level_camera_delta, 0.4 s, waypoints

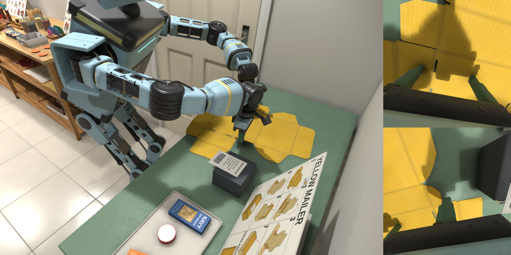R 195 652 720, -2 100 -1, -48 -2 -88, 0. L 246 700 989, 0 100 0, -47 0 -88, 110. Base. Camera 715, 0 64 77, 100 0 0

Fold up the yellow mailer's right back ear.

R534507559513500493500 L500516500501501500501 B500500500
